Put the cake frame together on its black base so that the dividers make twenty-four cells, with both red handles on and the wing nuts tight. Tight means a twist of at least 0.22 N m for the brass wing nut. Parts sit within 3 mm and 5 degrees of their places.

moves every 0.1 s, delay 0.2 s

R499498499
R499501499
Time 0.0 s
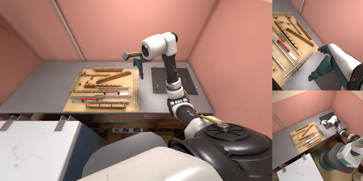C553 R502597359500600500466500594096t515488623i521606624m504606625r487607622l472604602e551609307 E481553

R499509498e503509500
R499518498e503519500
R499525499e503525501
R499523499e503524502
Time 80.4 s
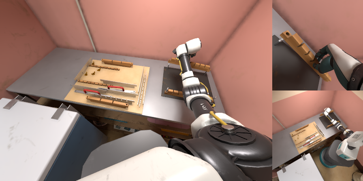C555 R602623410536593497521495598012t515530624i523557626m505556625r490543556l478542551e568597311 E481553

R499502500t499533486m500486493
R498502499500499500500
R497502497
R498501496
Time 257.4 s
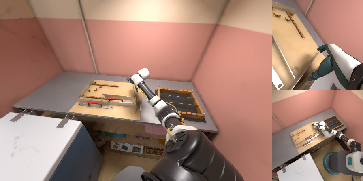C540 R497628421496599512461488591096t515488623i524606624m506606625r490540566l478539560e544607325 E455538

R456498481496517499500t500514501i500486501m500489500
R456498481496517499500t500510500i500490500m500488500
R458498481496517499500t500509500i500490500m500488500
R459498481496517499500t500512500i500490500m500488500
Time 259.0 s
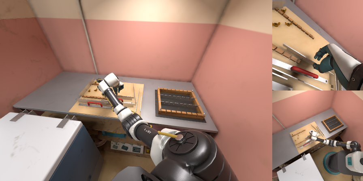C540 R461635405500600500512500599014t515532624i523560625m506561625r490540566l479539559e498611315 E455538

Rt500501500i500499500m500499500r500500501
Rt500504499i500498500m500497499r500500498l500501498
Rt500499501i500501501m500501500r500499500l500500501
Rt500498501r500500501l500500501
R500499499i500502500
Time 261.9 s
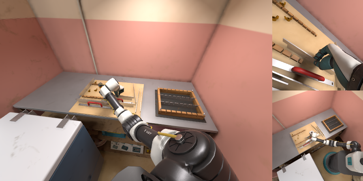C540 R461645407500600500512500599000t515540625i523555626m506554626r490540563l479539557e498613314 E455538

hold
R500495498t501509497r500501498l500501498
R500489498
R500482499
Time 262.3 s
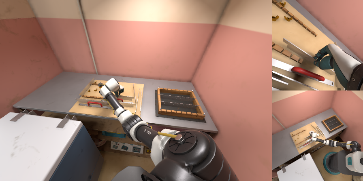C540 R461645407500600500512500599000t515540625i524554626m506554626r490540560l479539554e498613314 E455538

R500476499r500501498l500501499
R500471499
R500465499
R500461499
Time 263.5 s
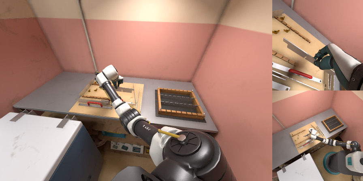C540 R461621406500600500512500599000t515540625i524554626m506554626r490542557l478541552e495606318 E455538

Ri498495498r499501500 B480486457
B478485453
B482487462
B491493482
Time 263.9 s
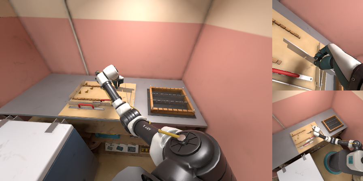C540 R463621406500600500513500599000t515540625i523554626m506554626r490542557l478541552e494606318 E455538

hold
hold
hold
hold
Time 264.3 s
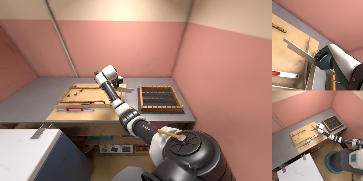C540 R460621406500600500512500599000t515540625i523554625m506554626r490542558l478541552e493606318 E454538

hold
hold
hold
hold
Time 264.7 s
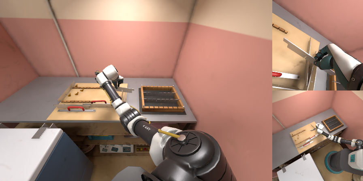C540 R462621406500600500512500599000t515540625i523554625m506554626r490542558l478541552e495606318 E455538

hold
hold
R511498499500492500500
R523498499501484500500
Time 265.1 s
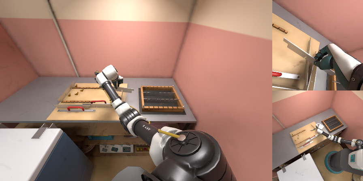C540 R461622406500600500512500599000t515540625i523554625m506554626r490542558l478541552e495606318 E455538

R529498499501480500500
R529497499501480500500
R527497499500480500500
R526498499500480501500
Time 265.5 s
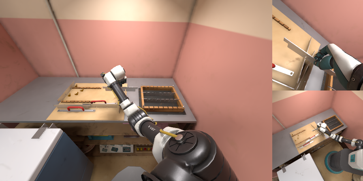C540 R470622407500600501491499600000t515540625i523554625m506554626r490542558l478541552e505610319 E455538

R526498499500480501500
R527498499501480501500
R527497499501479500500
R527497499500479500500
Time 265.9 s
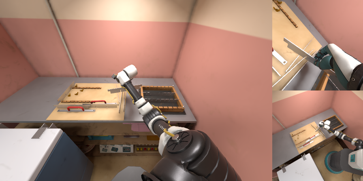C540 R480622407499600501463498593000t515540625i523554625m506554626r490542558l478541552e524611323 E455538

R527497499500480501500
R527498499500481501500
R527498499500480501500
R526498499500480501500
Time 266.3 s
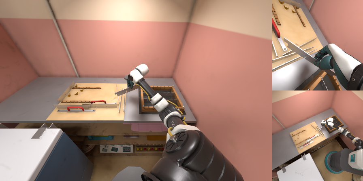C540 R491622407499600502438498578000t515540625i523554625m506554626r490542558l478541552e546605325 E455538

R527497499500480501500
R527497499500480501500
R527497500501480501500
R526498499501480501500
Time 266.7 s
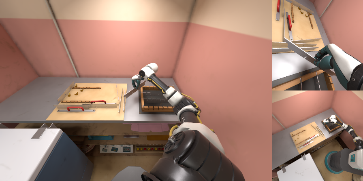C540 R502622407498600502418497558000t515540625i523554625m506554626r490542558l478541552e562593326 E455538

R526498499500480501500
R526498499500480501500
R526498499500480500500t500508497i500496498
R527498499500480500500
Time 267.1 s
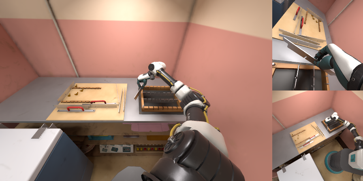C540 R513622408496600501406496533000t515540625i523554625m506554626r490542558l478541552e568584328 E455538

R526503498500480500500
R523509498500481500500
R514517497500488500500
R505522497500494500500
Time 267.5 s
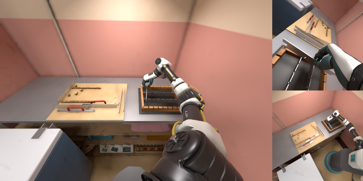C540 R524623408495600500400495505000t515540625i524554625m506553626r490542558l478541552e564582331 E455538

R501516497
R500505497
hold
hold
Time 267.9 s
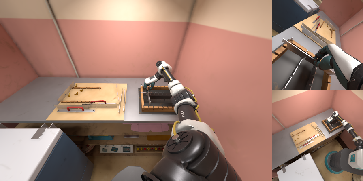C540 R526630408495600500400495497000t515539625i524554625m506553626r490542558l478541552e558585332 E455538

R500497498
hold
hold
hold
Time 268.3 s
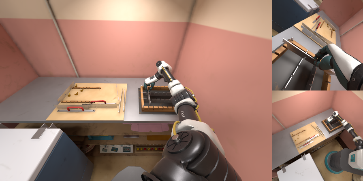C540 R526630408495600500400495497000t515540625i524554625m506553626r490542558l478541552e558585332 E455538

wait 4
R500498497
hold
hold
hold
R498501496502501500500
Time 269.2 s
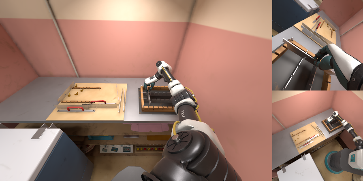C540 R526630408495600500400495497000t515540625i524554625m506553626r490542558l478541552e558585332 E455538

R496504493503501500500
Rt502509497
R499499496
R499497498501500501500
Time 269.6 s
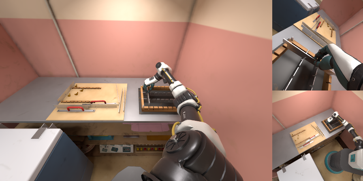C540 R526632407495600502400495498000t515540625i524554625m506553626r490542558l478541552e561585331 E455538

R499498498
hold
hold
hold
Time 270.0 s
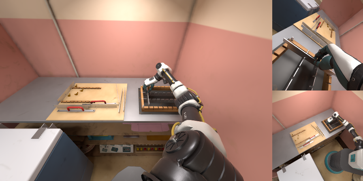C540 R525632407494600503400494498000t515540625i524554625m506553626r490542558l478541552e563585330 E455538

hold
hold
R500497498500499499500
hold
R499499498
